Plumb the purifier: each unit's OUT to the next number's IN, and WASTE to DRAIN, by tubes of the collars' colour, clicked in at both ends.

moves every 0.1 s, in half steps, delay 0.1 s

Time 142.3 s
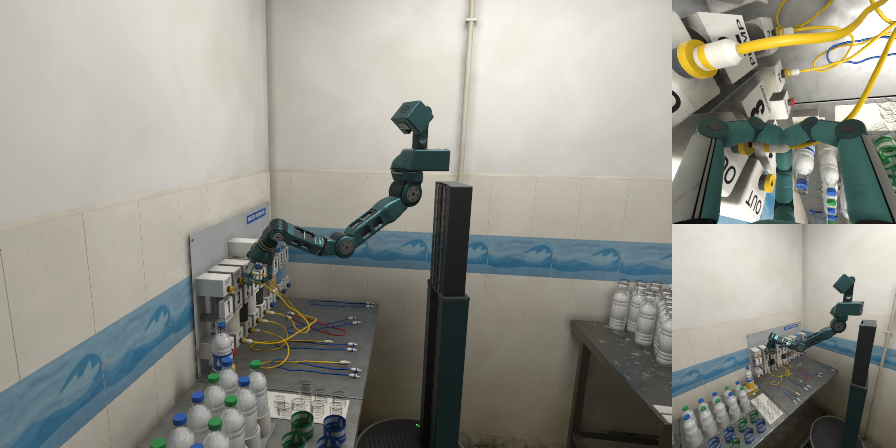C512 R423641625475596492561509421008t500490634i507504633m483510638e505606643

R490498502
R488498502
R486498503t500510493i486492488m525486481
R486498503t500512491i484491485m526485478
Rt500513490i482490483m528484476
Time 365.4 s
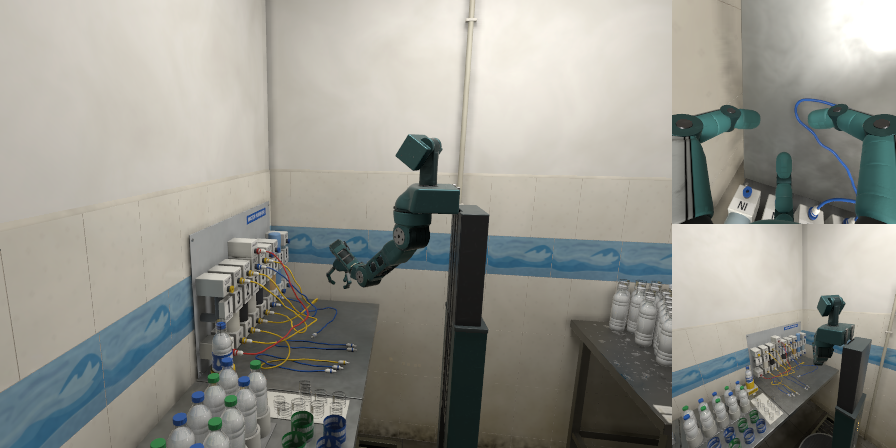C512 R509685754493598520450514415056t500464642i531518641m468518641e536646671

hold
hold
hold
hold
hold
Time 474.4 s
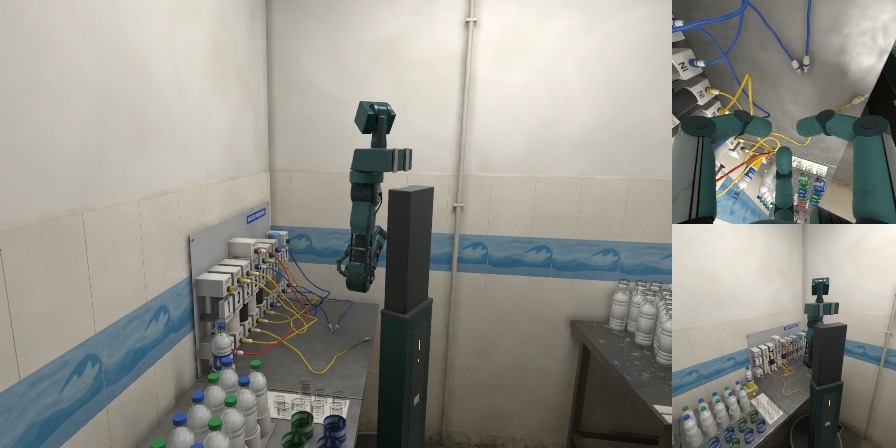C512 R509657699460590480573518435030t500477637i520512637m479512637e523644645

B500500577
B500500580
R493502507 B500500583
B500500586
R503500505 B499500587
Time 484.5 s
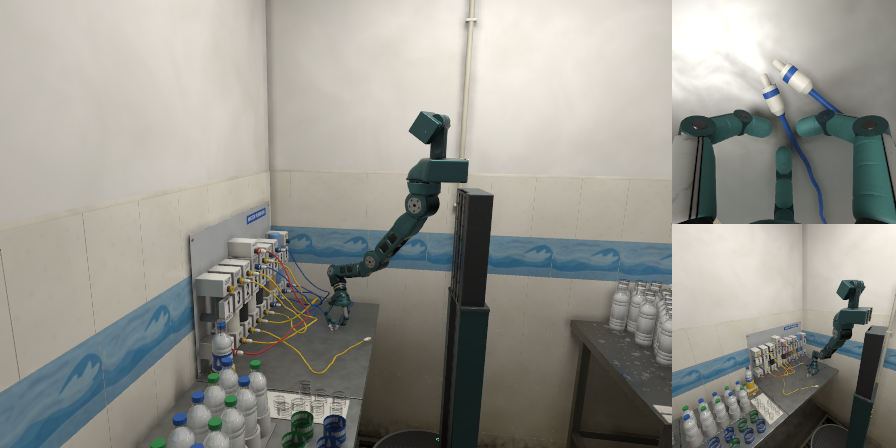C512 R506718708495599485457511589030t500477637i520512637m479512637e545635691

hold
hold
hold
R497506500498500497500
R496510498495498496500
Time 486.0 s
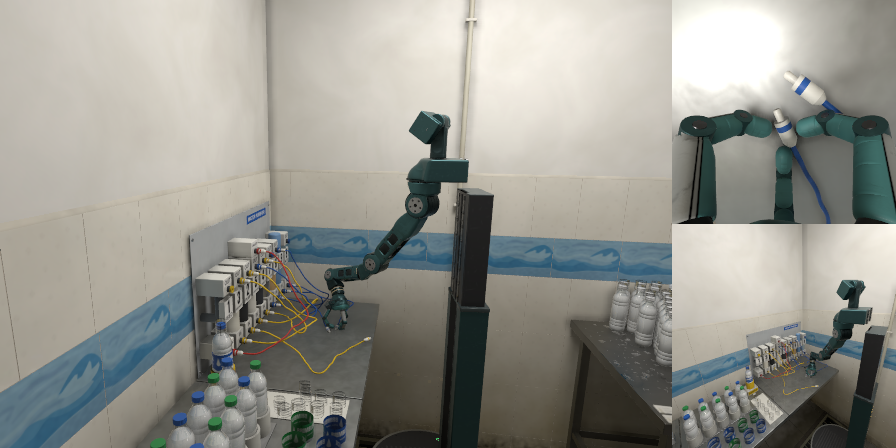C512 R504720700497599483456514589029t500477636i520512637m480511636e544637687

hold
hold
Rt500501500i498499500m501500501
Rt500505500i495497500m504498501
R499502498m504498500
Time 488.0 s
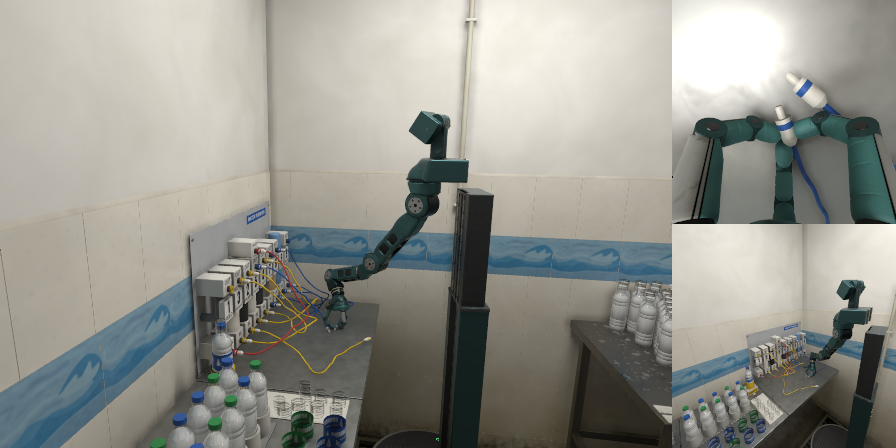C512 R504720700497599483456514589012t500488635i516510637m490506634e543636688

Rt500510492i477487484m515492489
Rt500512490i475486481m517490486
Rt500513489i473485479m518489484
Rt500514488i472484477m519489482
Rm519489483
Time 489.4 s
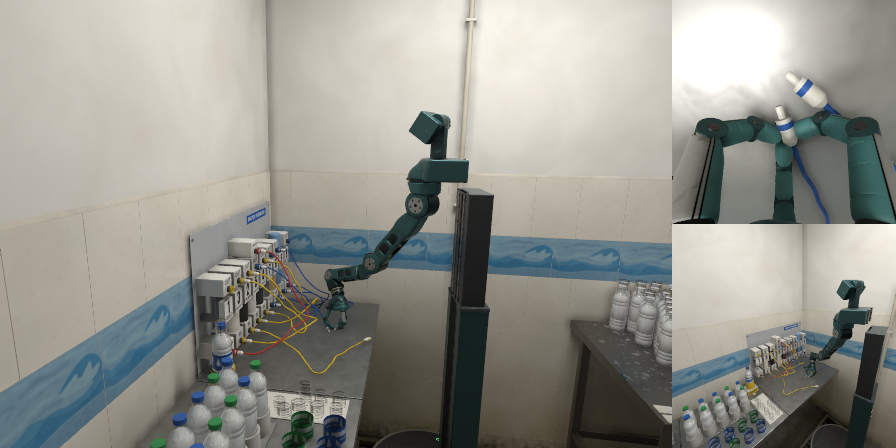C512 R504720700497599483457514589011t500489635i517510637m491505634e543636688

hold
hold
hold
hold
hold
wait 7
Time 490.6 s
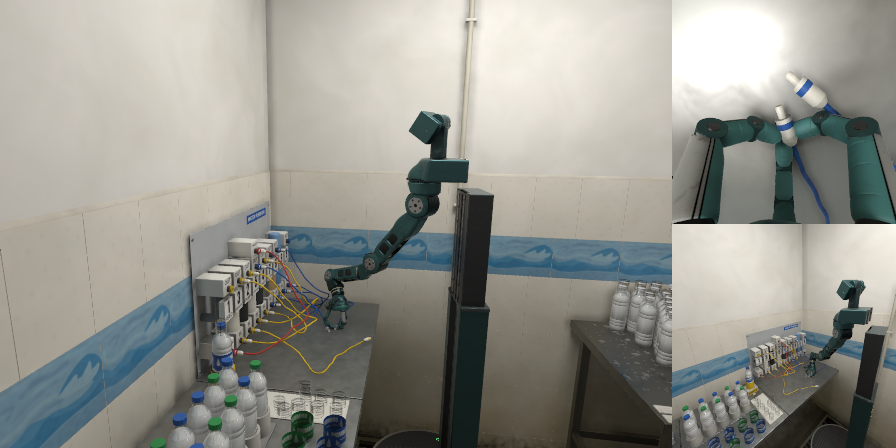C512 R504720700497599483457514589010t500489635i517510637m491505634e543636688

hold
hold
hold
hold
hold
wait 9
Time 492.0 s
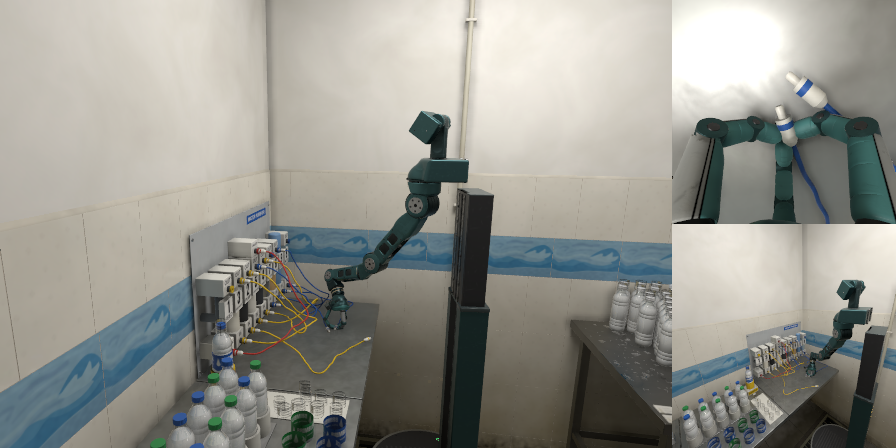C512 R504720700497599483457514589010t500489635i517510637m491505634e543636688

hold
hold
hold
hold
hold
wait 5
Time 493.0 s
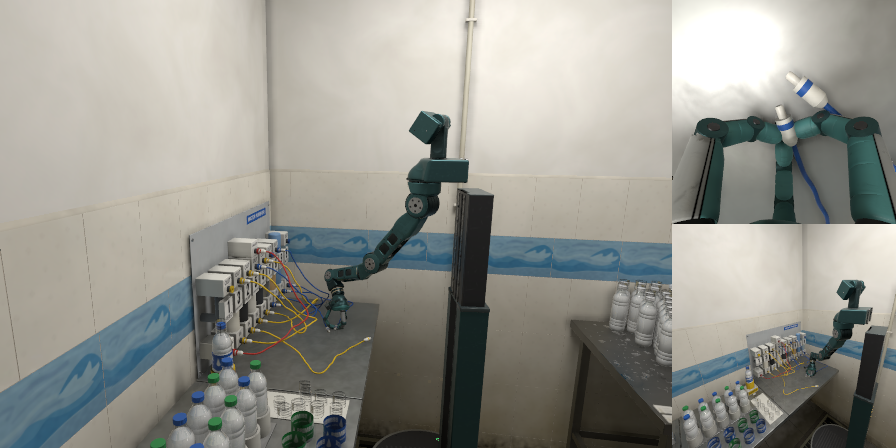C512 R504720700497599483456514589010t500490634i517510637m491505634e543636688

hold
hold
hold
hold
hold
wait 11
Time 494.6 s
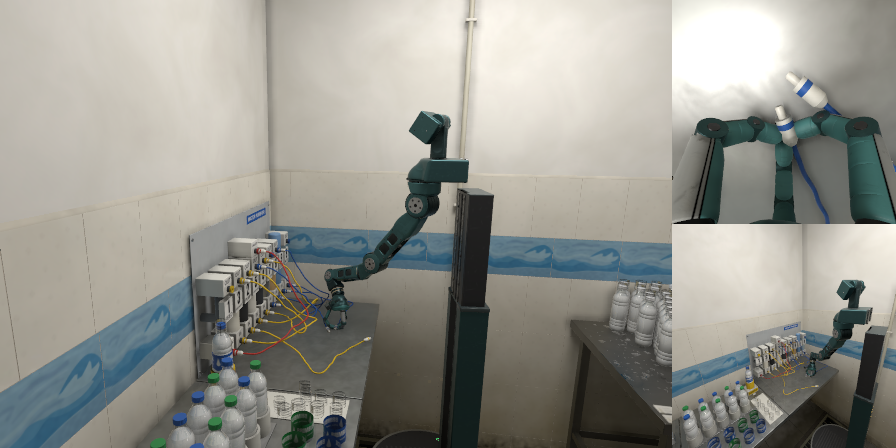C512 R504720700497599483456514589010t500490634i517510637m491505634e543636688

hold
hold
hold
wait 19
R502500499500514500500
R502496499500530500500
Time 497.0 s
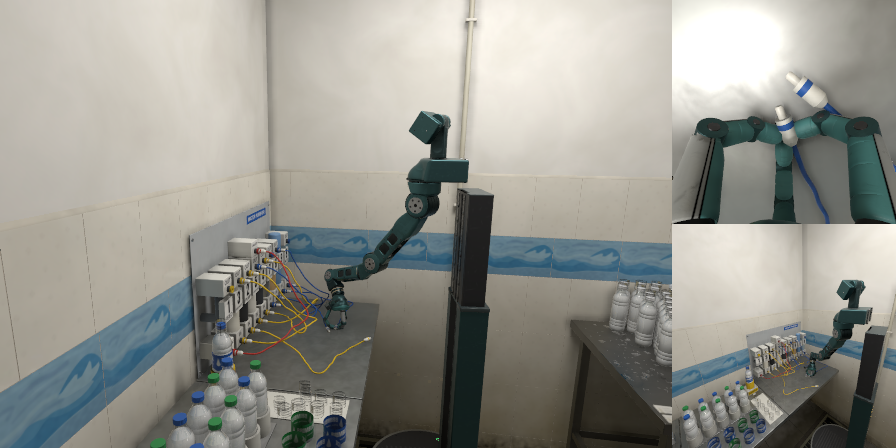C512 R504720700496599484459513590010t500490634i517510637m492505634e544637687

R506488498500548500500t500512491i473485479m517490485
R506476498498560501500t500508494i477487485m513493490
R512458499496566501500t500509493i476486483m514492489
R511440502492566503500i477486483
R512420514492564506500t500511492i475485481m515491487
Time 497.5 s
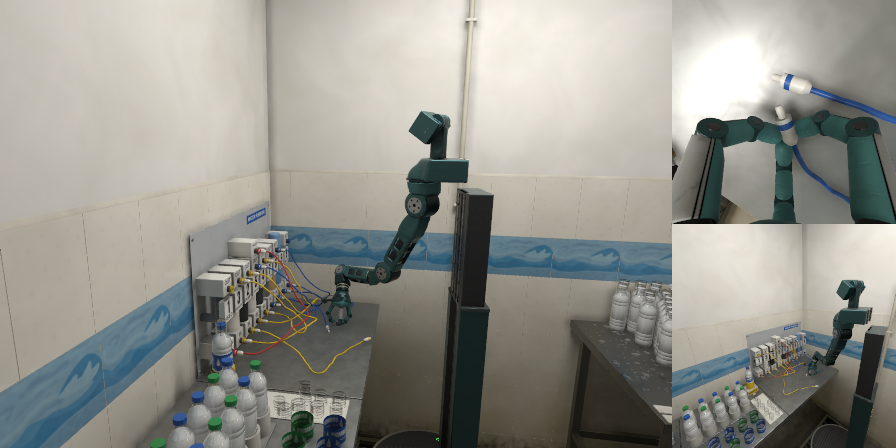C512 R505712700488598485508516598010t500490635i517510638m492505634e559646679

R510404525493564507500t500512490i473484478m517490485
R510394542495556511500t500514489i471483476m519489483
R507392556501548512500m519489482
R505398573506538513500
R501404582511532512500
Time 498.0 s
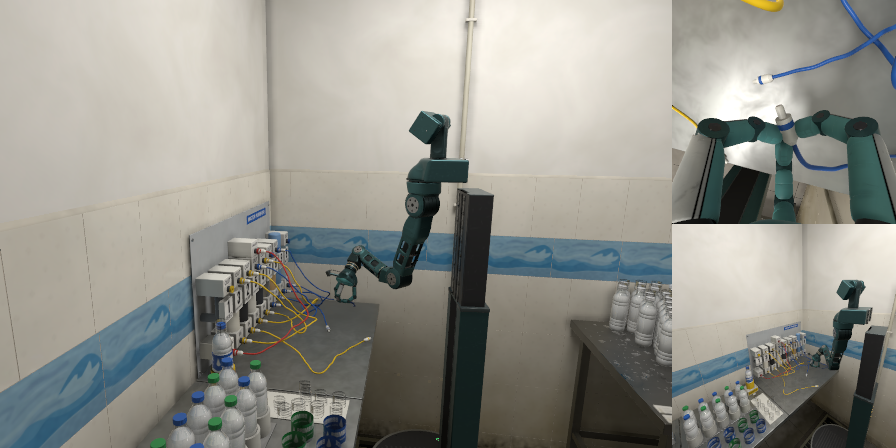C512 R507686711473596493550520584010t500490635i517510638m492505634e568649677

R500410590514526510500
R501414595519522509500
R502416594519520509500
R503414588517520510500
R501404568510518510500t500512490i472484478m518490484
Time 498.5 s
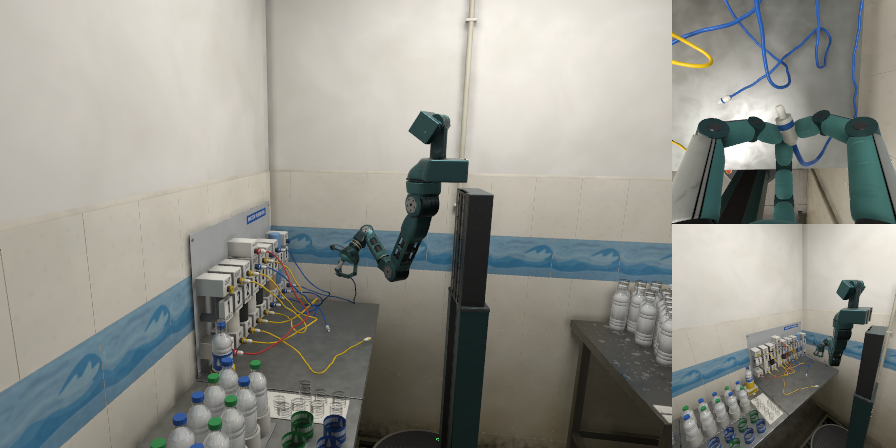C512 R508663735465593512564514575010t500490635i517510638m492505634e566644690

R496398537499516513500t500509493i476486483m513492489
R489410478485510513500
R487428426472504512500t500511491i474485480m515491486
R494436397470500509500t500512490i472484477m517490484
R501430397477502506500t500514489i470483475m519489482
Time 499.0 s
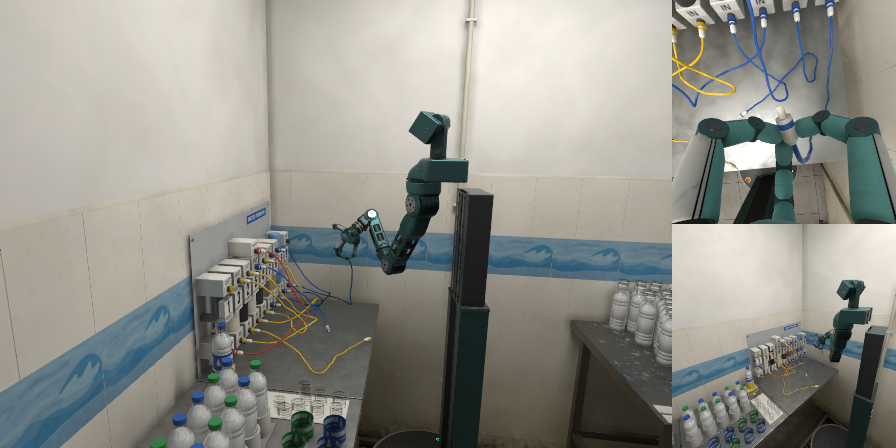C512 R506641728456590503568531567010t500490635i517510638m492505635e564641695

R497416412488508504500
R483408434498512501500
R444422469502512496500t500514488
R403444497500508490500
R376470509500504483500
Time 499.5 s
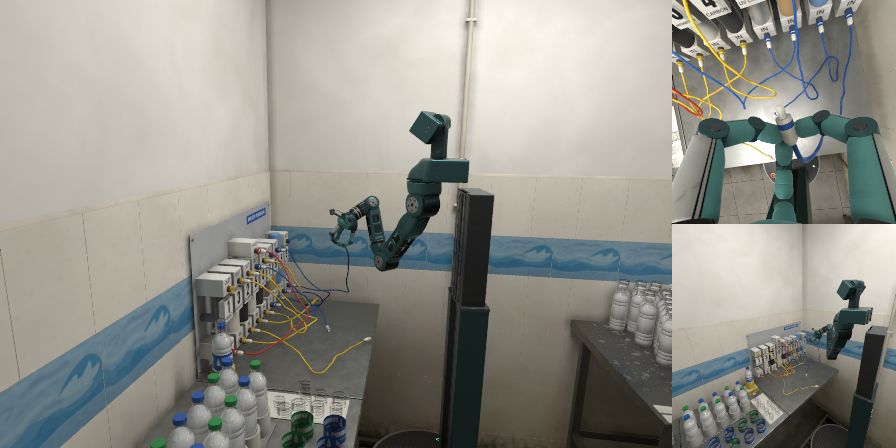C512 R496622715458590504574532560009t500490635i517510638m492505635e551634699

R371488505502502479500
R372508495505502479500
R376522487508504480500
R382542482509508481500
R386558485510512483500
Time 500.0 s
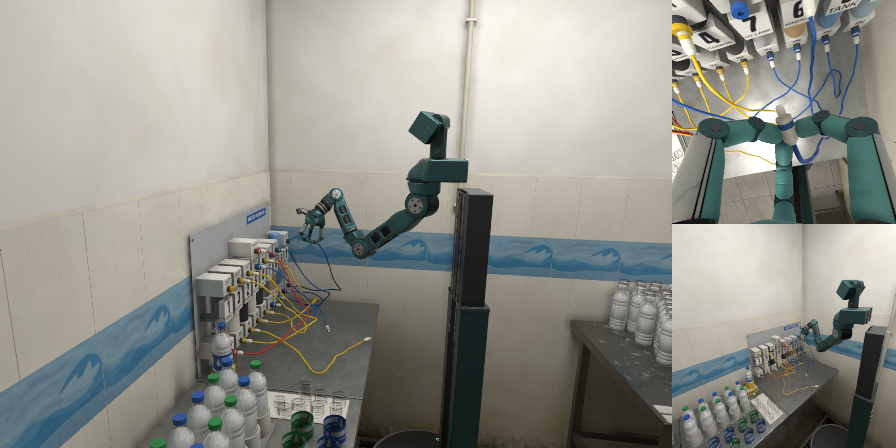C512 R464624714476597507580516558009t500490635i517510638m492505635e528621694

R390570489510512486500
R396572495508508487500
R419562496507506493500
R444544497507504495500
R474524498
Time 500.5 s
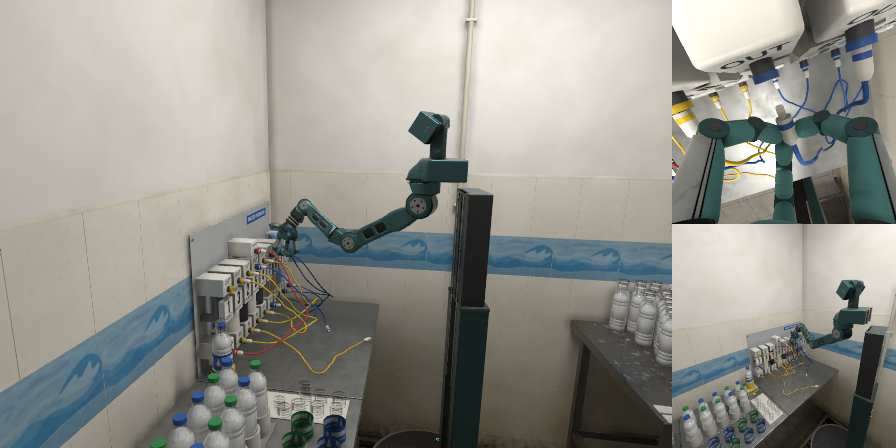C512 R441640712487598514585504552009t500490635i517510638m492505635e517612687

R493510500
R501504502t500513490i472484478m518490484
Rt500509493i476486483m514492489
hold
Rm514492488
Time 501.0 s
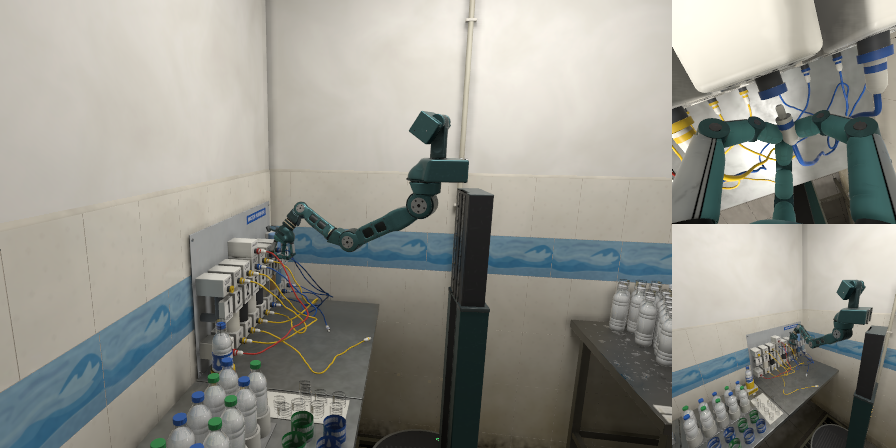C512 R440641712487598515585504552010t500490635i517510639m492505635e517612686

hold
hold
R494496499499500496500
R488494501499502491500
R486494500500502493500
R488498501
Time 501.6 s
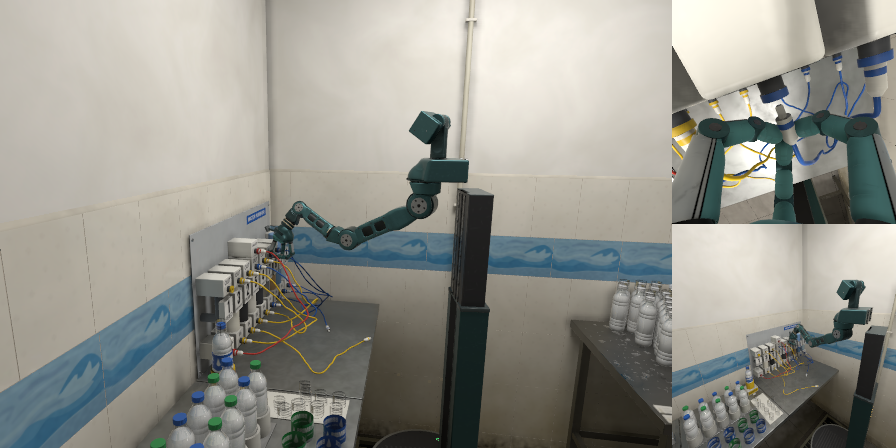C512 R439640712490598515586501551010t500490635i517510639m492505635e514608687

R488498501
R490498502
R490498502
R487498502t500511491i474485480m516491486
R487498502t500513490i472484477m518490484
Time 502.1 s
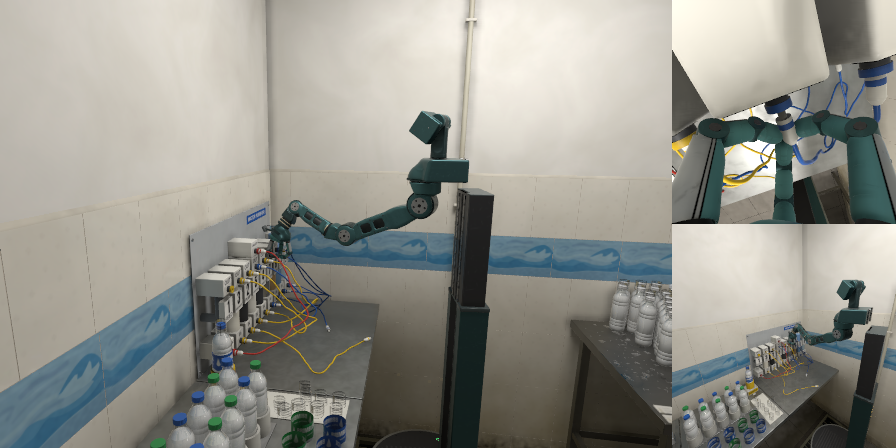C512 R437640712491599515586500551010t500490635i517510639m492505635e513605687

Rt500514488i470483474m520489481
hold
hold
R483498504
R478498503
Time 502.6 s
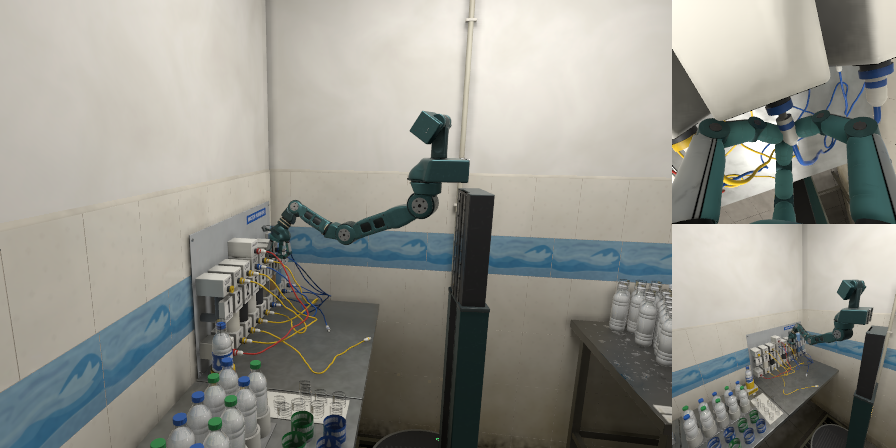C512 R437640712491599515586500551009t500491635i517510639m492505635e513604687

R475496506
R472496505
R469496507
R464496508
R464496508
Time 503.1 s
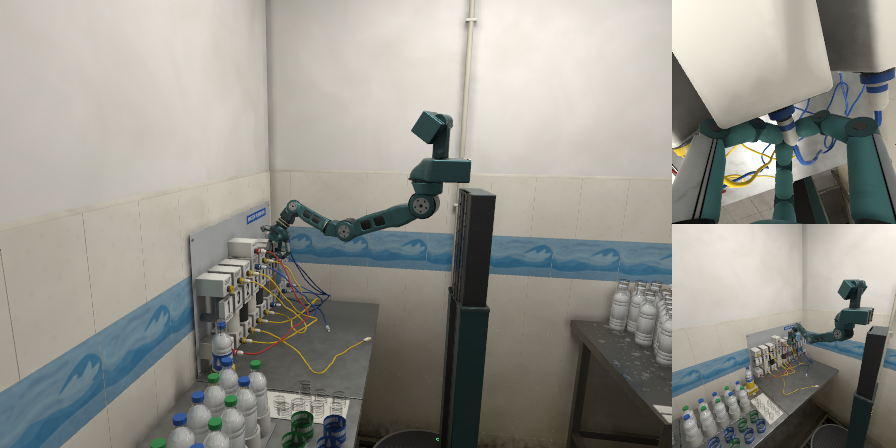C512 R435640713492599514586499551009t500491635i517510639m492505635e511600687

R466494507502498503500
hold
hold
hold
R481496504
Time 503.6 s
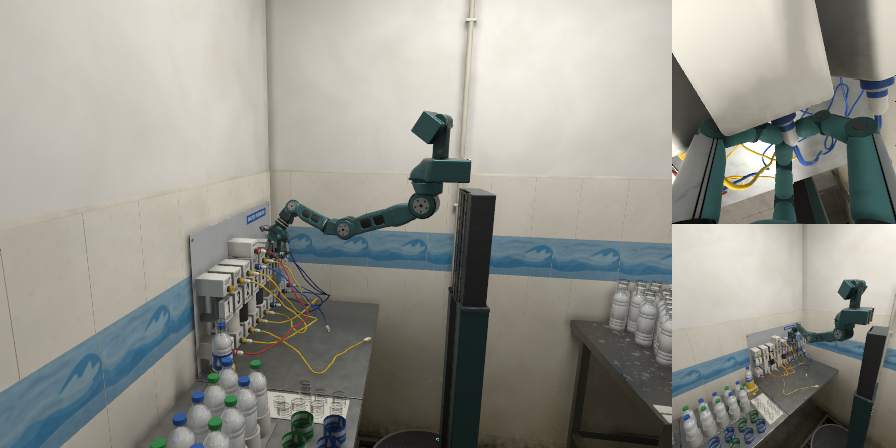C512 R434640713492599514586500551009t500491635i517510639m492505635e511600687

R490498502
R498498501
R506498498
R506498498
R506498498
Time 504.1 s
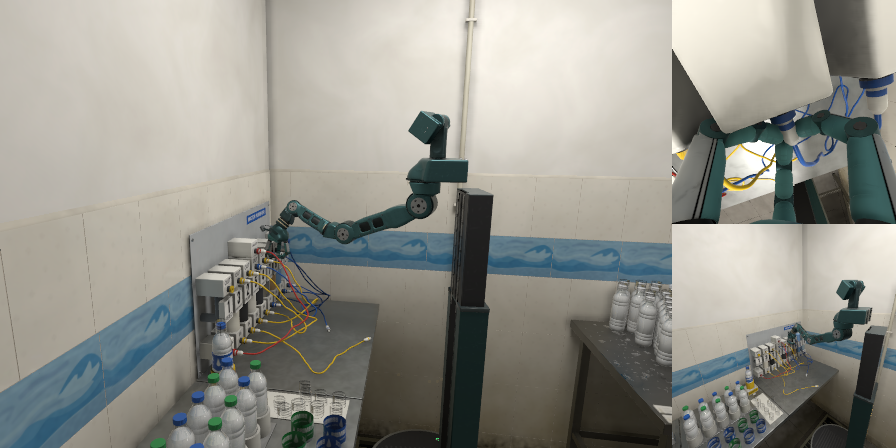C512 R435640713491598515586501551009t500491635i517510639m492504635e513604687

hold
hold
Rt500511490i472484477m517490484
R503498498t500502496i483490488m506496493
R504498499t500490502i497498496m493504500
R503498500500500500500t500486503i503502498m488507502
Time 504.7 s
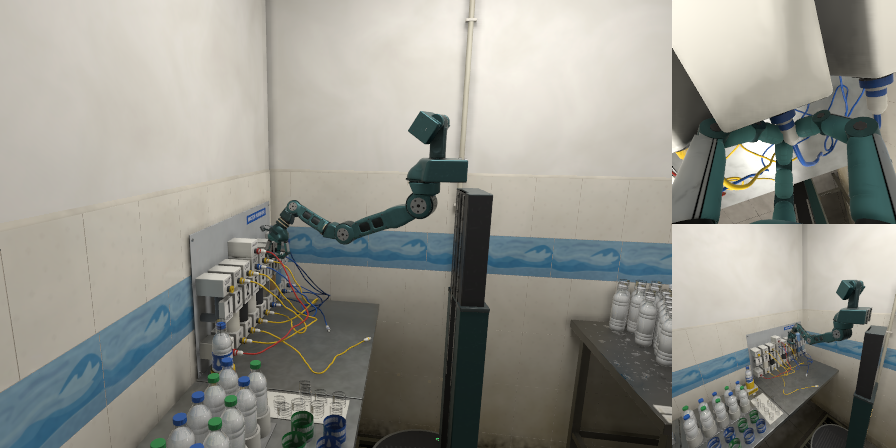C512 R435640713491598515586500551010t500490635i517510639m492505635e512604687

R503498500t500485502i503502497m486508502
R500496500t500487501m487507502
R499494498t500490500m491505501
R498490497i500500501
R500482493i500500501m498501501
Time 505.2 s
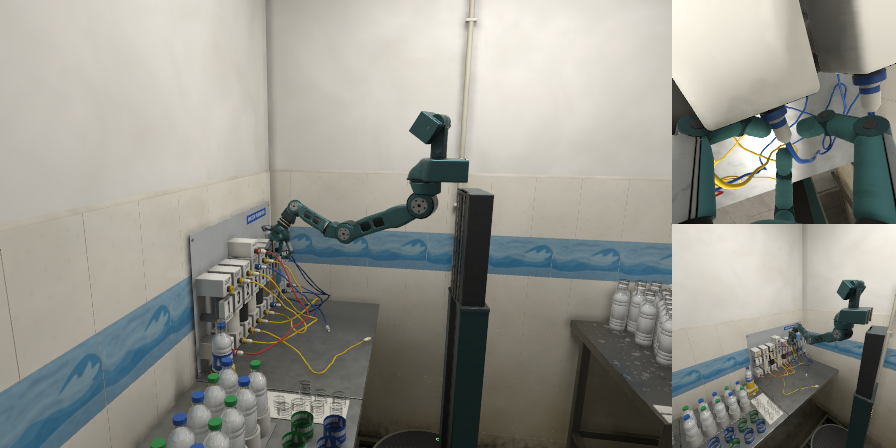C512 R436640714492599515586500551034t500475636i520512636m476514636e513604688

R505472489m503498500
R512464486t500497501m504498500
R518466485m504498500
R516480491t500503500
Rt500505500
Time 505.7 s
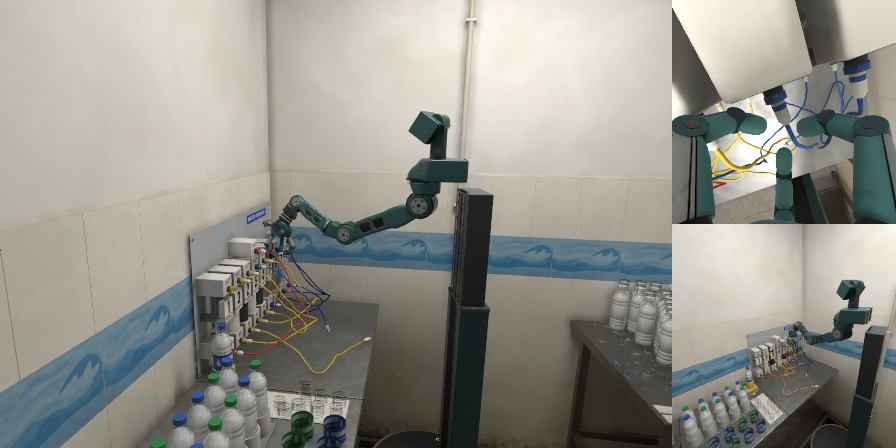C512 R439633712491598515586500552035t500471637i520512637m479512637e513605687

hold
hold
hold
hold
R520492498506492505500
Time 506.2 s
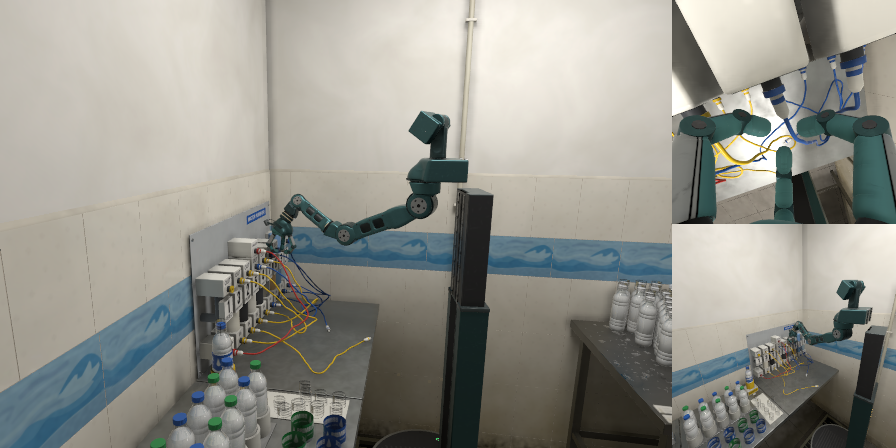C512 R439633712491598515586500551031t500476637i520512637m479512637e513605687

R543490499512480511500
R566494500522468514500
R579500501528462515500
R580516500532458511500
R570528499533460506500
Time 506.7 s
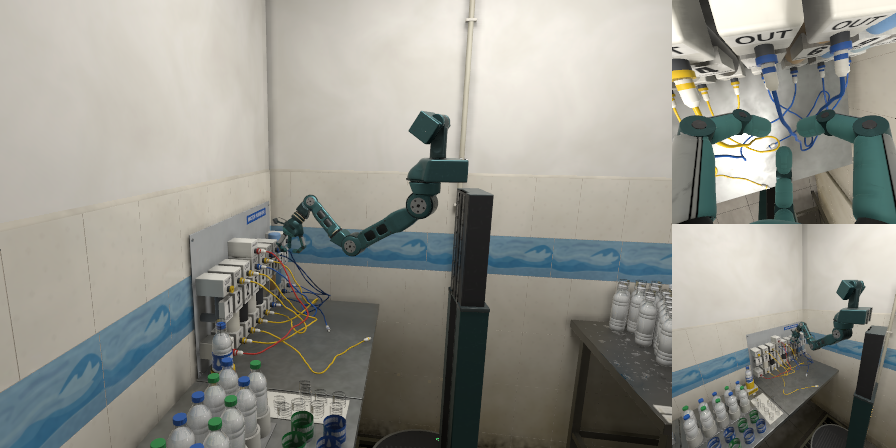C512 R453632712476593527572498570031t500476637i520512637m479512637e525623685

R550532499528468502500
R534528500520478501500
R517518500512488499500
R506508501
hold
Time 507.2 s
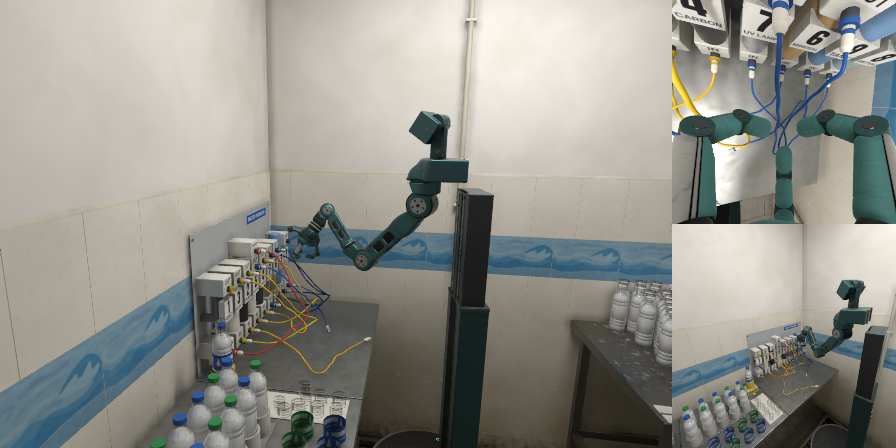C512 R462638712467586538556485582031t500476637i520512637m479512637e533632682

hold
R500498500
R500490500e498490501
R500474500e498474501
R500460500e498460501
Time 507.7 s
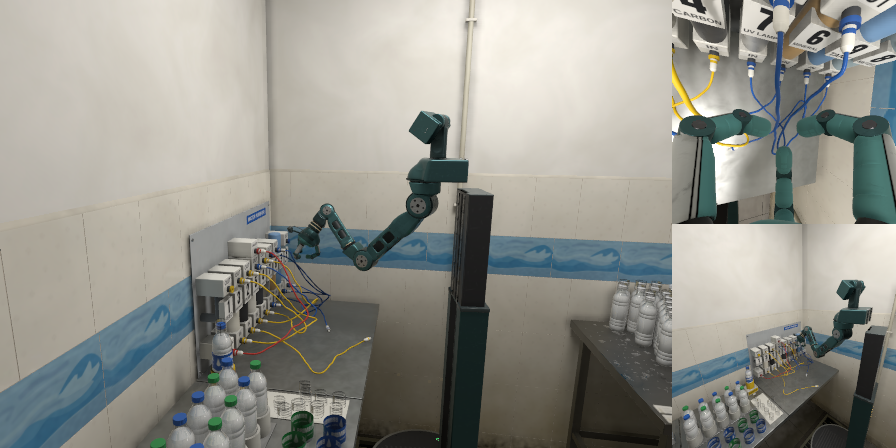C512 R462636712467586538556485582031t500476637i520512637m479512637e532629682

R500458500e500456500
R500468500e502466499
R500484500
hold
hold
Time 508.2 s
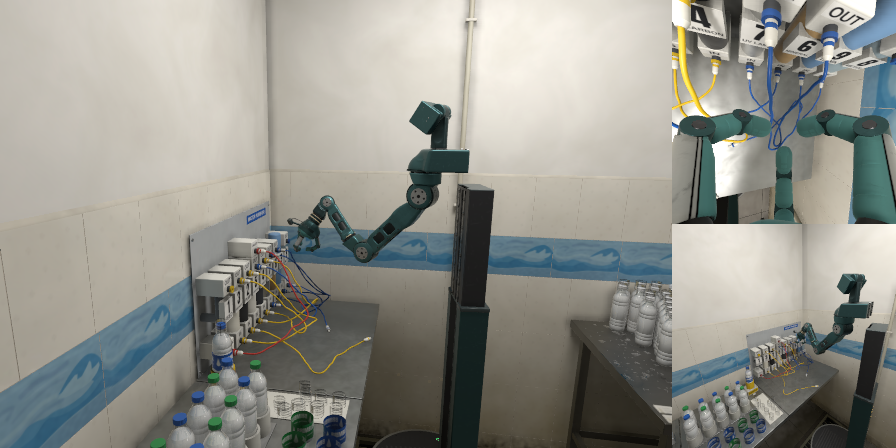C512 R462629712467586538556485582031t500476637i520512637m479512637e533623682

hold
hold
R520518498510490500500
R541538496520478501500
R565562488530466498500
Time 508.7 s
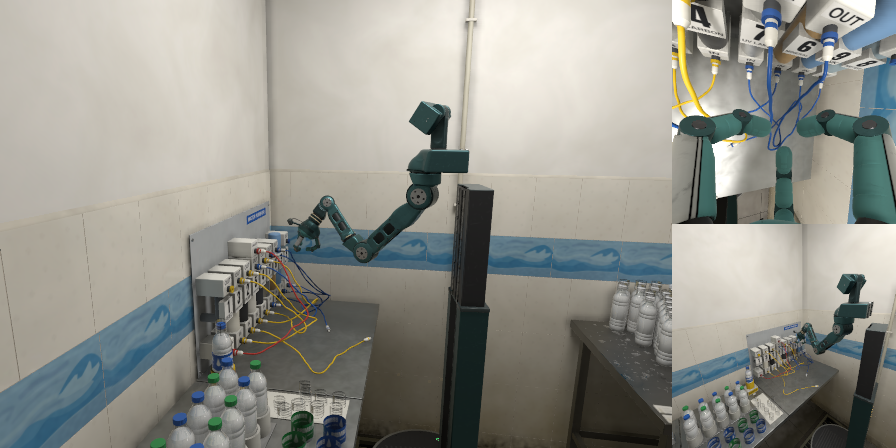C512 R465631712465585541552481583031t500476637i520512637m479512637e537627680

R582574481538460495500
R591580470540456491500
R592580464538454488500
R584584460535454483500
R577588460534454479500
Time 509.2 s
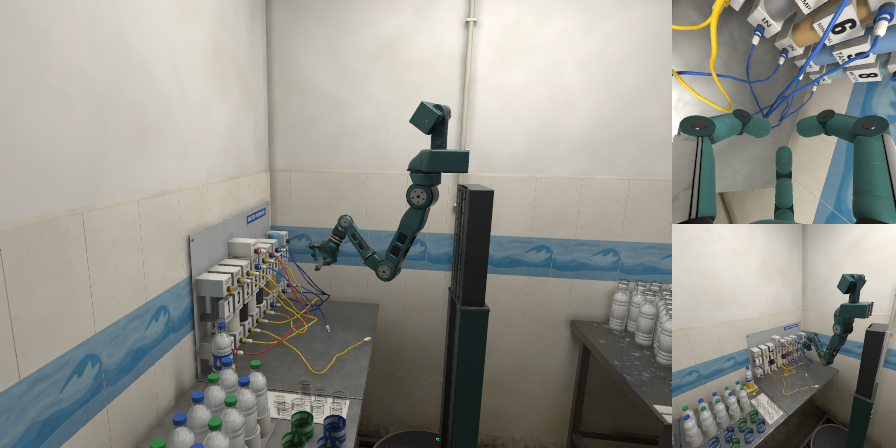C512 R485650706453572551517451586031t500476637i520512637m479512637e563642666

R571594465529452472500
R567598470524452468500
R563602478517454466500
R558606481514454464500
R547608487510456461500
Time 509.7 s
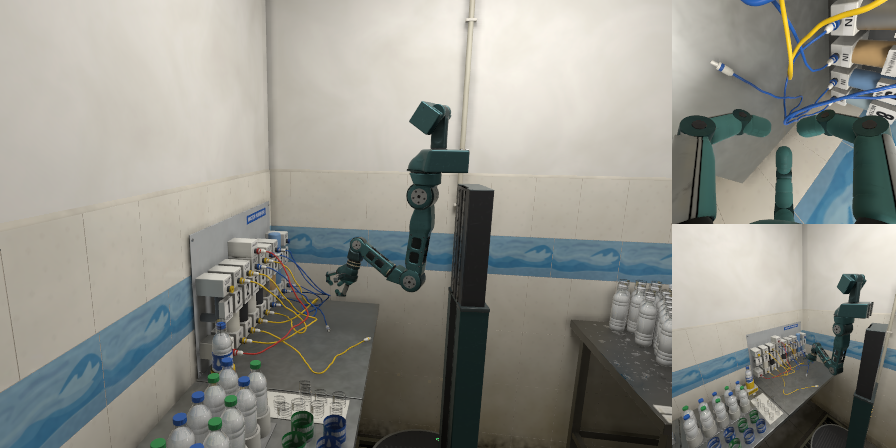C512 R503675698451574546469436570031t500476637i520512637m479512637e581645656

R531612488505460462500
R498612494504464463500
R467604499503468469500
R452576502502478479500
R454546501502488486500
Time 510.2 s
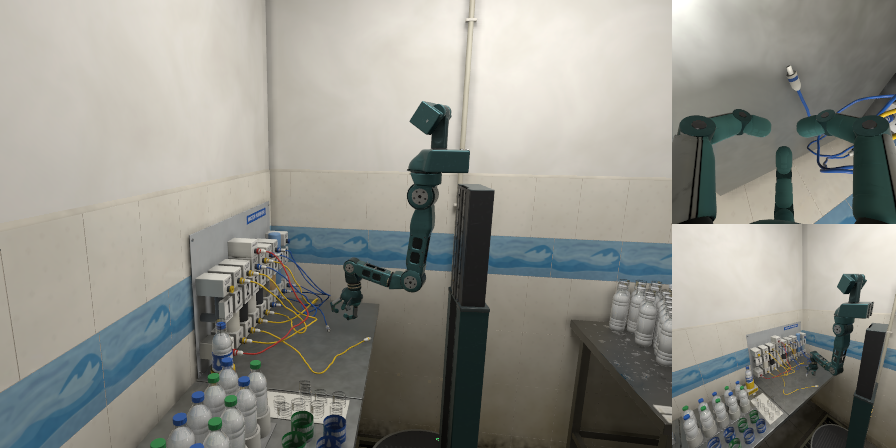C512 R504703696462586535431449551031t500476637i520512637m479512637e573644659

R471518501
R492504499
hold
hold
R491510504491502491500
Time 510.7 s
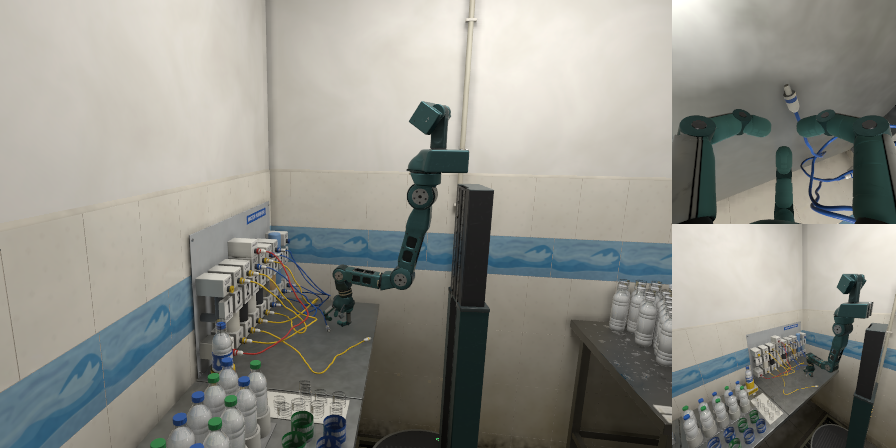C512 R500707696465587535427451548031t500476637i520512637m479512637e569644660

R480520507483504483500
R474522508481506479500
R476522507481506477500
R480522507481506477500
R482522505479506478500
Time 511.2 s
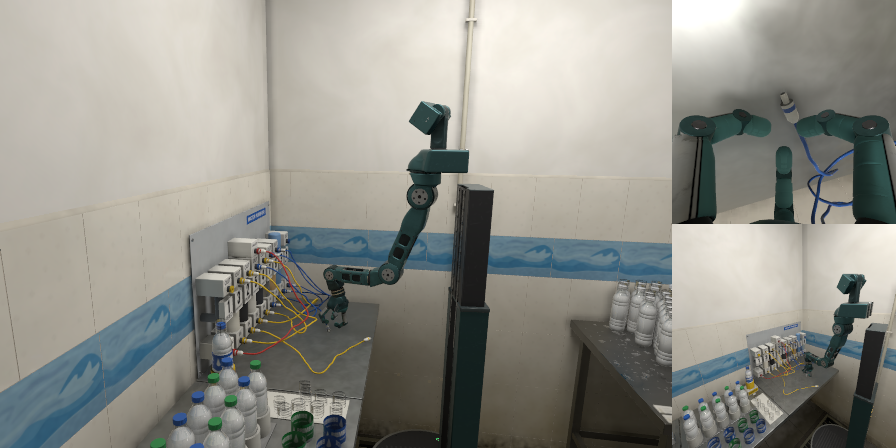C512 R495712697480595523423470556031t500476637i520512637m479512637e551637669

R488526504481504479500
R495528503485502482500
R501524502488502484500
R504516499492502489500
hold
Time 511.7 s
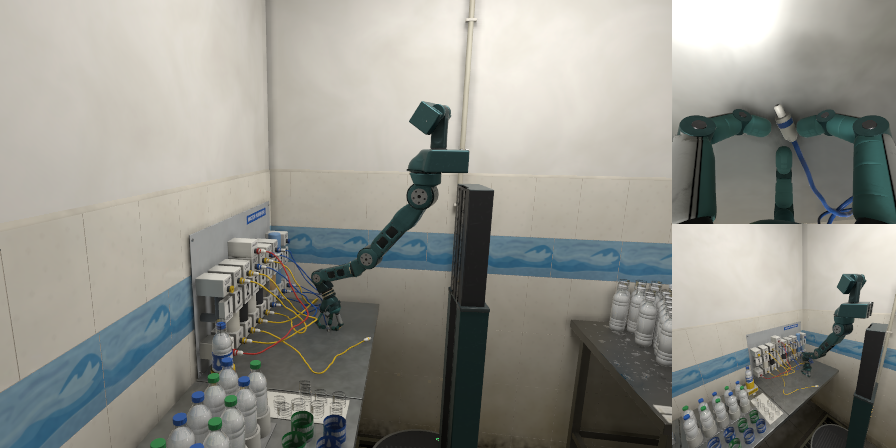C512 R494718698496599510422491562031t500476637i520512637m479512637e532623679

hold
hold
hold
hold
hold
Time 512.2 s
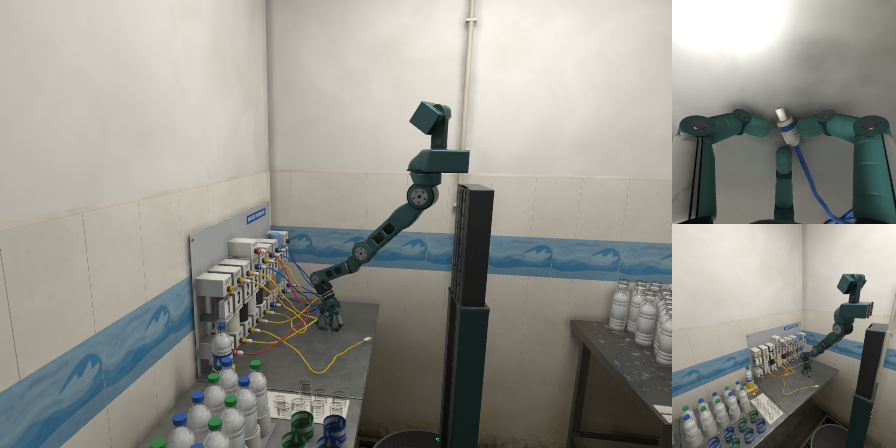C512 R494719697497600509422492562031t500476637i520512637m479512637e531622680

hold
hold
hold
hold
hold
